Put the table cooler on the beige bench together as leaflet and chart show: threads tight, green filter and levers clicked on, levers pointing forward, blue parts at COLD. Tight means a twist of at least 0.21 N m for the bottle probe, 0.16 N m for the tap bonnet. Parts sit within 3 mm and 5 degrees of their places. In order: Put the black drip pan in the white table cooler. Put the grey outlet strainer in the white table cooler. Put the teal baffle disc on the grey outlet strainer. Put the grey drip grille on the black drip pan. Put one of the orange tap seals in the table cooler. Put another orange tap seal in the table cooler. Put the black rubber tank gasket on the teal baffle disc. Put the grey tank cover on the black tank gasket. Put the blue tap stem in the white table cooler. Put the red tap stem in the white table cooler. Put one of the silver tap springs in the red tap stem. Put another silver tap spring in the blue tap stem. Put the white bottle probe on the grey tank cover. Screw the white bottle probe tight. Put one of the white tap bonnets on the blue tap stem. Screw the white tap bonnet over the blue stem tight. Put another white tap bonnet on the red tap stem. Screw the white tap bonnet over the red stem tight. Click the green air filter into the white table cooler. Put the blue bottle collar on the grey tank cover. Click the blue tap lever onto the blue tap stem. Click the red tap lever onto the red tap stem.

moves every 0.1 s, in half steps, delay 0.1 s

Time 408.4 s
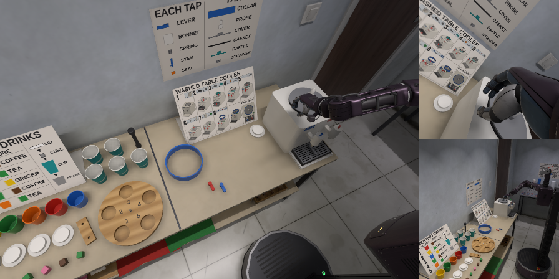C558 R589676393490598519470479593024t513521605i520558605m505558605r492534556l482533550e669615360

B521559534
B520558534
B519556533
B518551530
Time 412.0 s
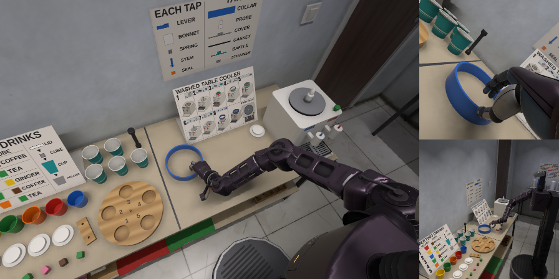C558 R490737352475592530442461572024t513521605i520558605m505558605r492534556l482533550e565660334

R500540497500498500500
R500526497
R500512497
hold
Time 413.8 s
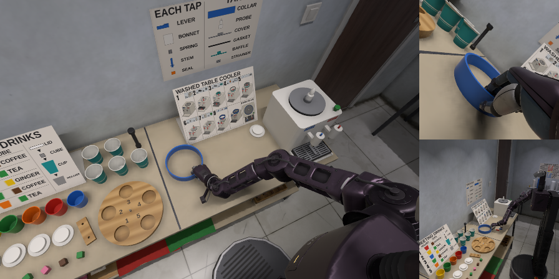C558 R490745352475592530441461571003t513531604i520547605m506547605r492534555l482533550e564667327

Ri498494498l501501498
Rt502513495m500493497r500500498
Rr500500498l500500498
hold
Rr500500498l500500498
R498496499
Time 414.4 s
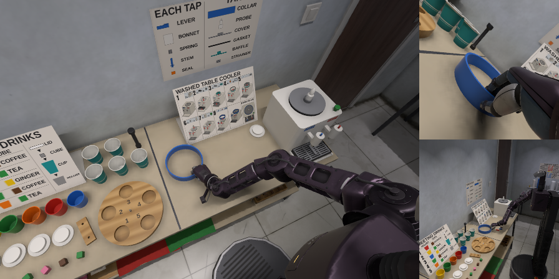C558 R490745352475592530441461571002t513532604i519547605m506547605r492533551l482534546e564667327

R498488499r500500498l500500498
R501476498
R501462498
R500452497r500501499l500501499
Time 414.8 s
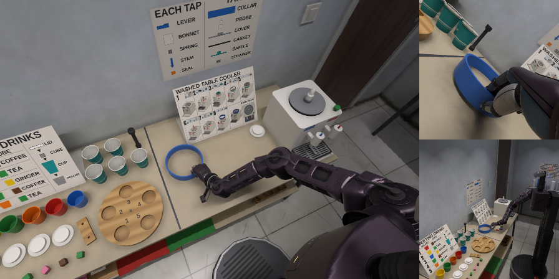C558 R490742352475592530441461571002t513532604i519547605m506547606r492533549l482534544e565666329

R498446499t502515495i499492497m499491496e507466533
R498446499t502515494e509464532
R501464498m499491495r499501499e504476521
hold
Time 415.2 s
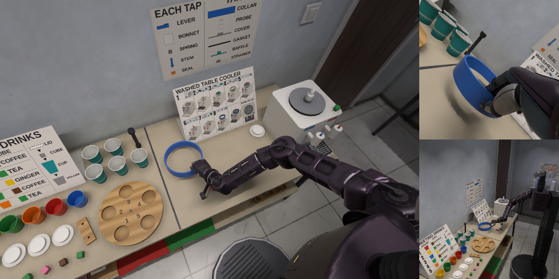C558 R490732352475592530441461571002t513532604i520547605m506547606r492534548l482535543e567659335

R500498497
hold
hold
R500452497502504501500
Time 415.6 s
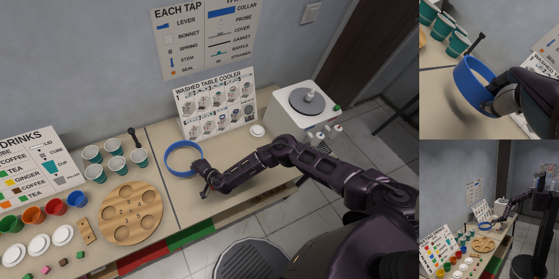C558 R490731352475592530441461571002t513532604i520547605m506547606r491535547l482535543e567658336

R500406497502506501500
R500382500500508500500e510434543
R504384501498508499500e508430539
R515386504501510498500e518432536
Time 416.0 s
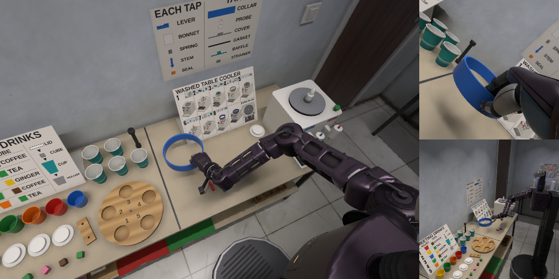C558 R491714352476592531445461574002t513532604i520547605m506547606r491535547l482535543e569651342

R533392510501510498500e529438535
R554404518500510500500e550442536
R571416526498512499500e563440536
R584432532498512499500e566426533
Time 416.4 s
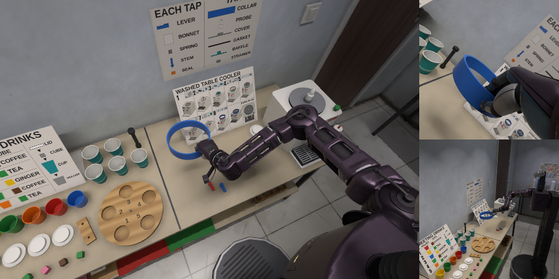C558 R498693355479592532450462577002t513532604i520547605m506547606r491535547l482535543e575637349

R593444536500512500500e569416528
R599454538500514500500e583434520
R601462539500514497500e591456512
R605466540500512497500e603472503
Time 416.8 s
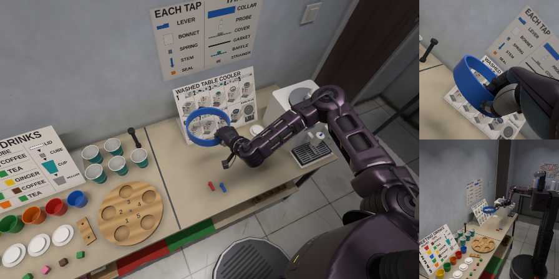C558 R517682363482593533456463582002t513532604i520547605m506547605r491535547l482535543e590623355

R604466539498512499500e611474497
R604466539500512500500e613478488
R601466539500512500500
R601468539501512498500
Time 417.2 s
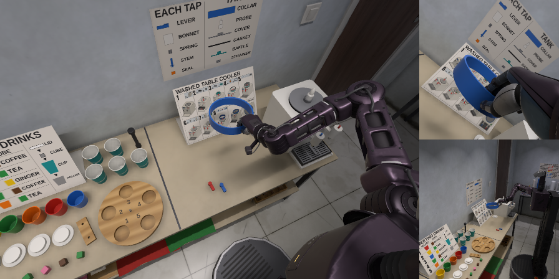C558 R539676372485593533463464585002t513532604i520547605m506547606r491535547l482535543e612618354

R599468538498510499500
R602466538498510499500
R602466538500512500500
R601466539501512498500
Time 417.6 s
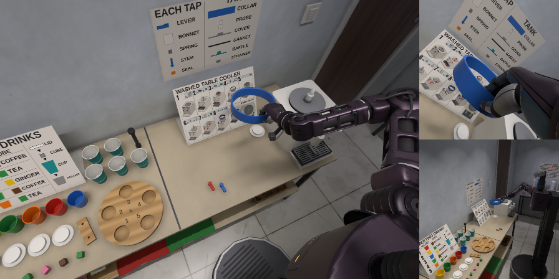C558 R560669380488594533469465588002t513532604i520547605m506547606r491535547l482535543e635616347

R601466539501512498500
R600466541500512500500
R601468539500512500500
R601466539501512498500e555526434
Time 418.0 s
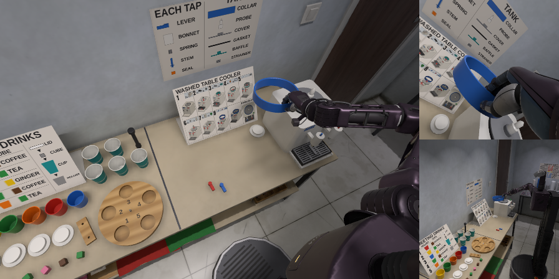C558 R581663389491594533477465591002t513532604i520547605m506547605r491535547l482535543e653618334

R601466539501512498500t503515495i498492497r500501499e546530440
R600470541500512500500
R600474541500512500500
R601488539501512498500
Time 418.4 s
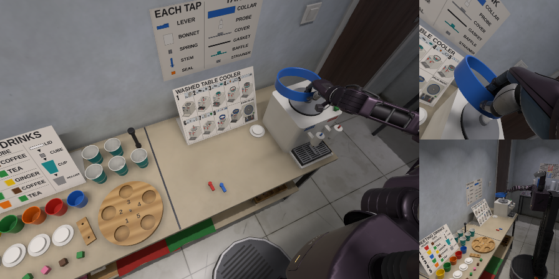C558 R599657396494594534483466592002t513532604i519547605m506546605r491536547l482535543e662623321

R595506537501514498500
R565544527498512499500e507514485
R532578514498510499500e498512499
R508584503501506498500
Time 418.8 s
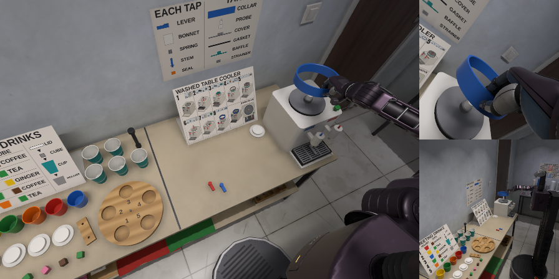C558 R619662404497594533491467594002t513532604i519547605m505546605r491536547l482535543e666625316

R498570499
R497540498
hold
hold
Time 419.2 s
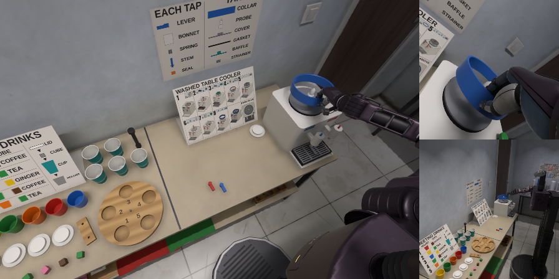C558 R619674404499594533493467594002t514532604i519547605m505546605r491536547l482535543e665626317

hold
hold
hold
R496498499
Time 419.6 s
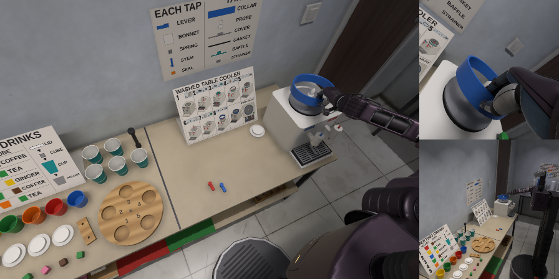C558 R619674404499594533493467594002t514532604i519547605m505546605r491536547l482535543e665626317

hold
hold
Rt501515494m499492496
hold
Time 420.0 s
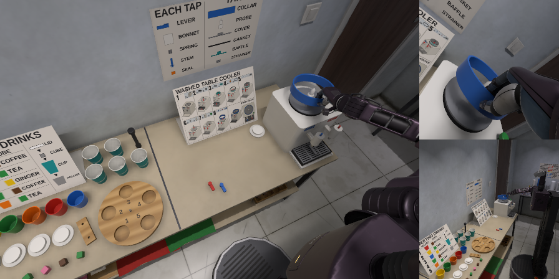C558 R619674404499594533493467594002t514532604i519547605m505546605r491536547l482535543e665626317

hold
R497512500e499516502
R497524500501502498500e497508508
R496530499501502496500e495494514
